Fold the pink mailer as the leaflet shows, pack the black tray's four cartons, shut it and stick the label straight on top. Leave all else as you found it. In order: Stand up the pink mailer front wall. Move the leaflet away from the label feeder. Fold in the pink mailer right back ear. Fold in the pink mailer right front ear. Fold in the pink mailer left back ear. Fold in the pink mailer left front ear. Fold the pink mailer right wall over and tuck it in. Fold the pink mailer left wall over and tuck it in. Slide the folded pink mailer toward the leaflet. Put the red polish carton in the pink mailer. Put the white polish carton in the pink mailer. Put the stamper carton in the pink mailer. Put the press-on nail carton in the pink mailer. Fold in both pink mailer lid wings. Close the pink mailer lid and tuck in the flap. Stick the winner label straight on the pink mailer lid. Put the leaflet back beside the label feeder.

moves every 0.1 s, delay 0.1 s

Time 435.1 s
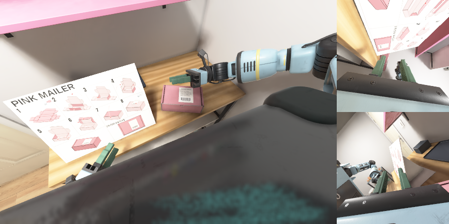C557 R505582343403500478481550584030e611540317 L448613285530509595502400509040e368570211

R506497499
R501500500500500500500
hold
hold
hold
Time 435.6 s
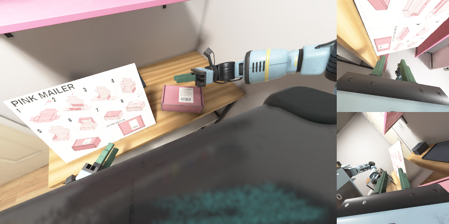C557 R507581343402500479482550585030e613539316 L448613285530509595502400509040e368570211

hold
hold
hold
hold
hold
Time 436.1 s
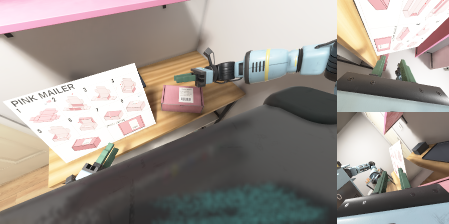C557 R507581343402500479481550585030e613540316 L448613285530509595502400509040e368570211

done
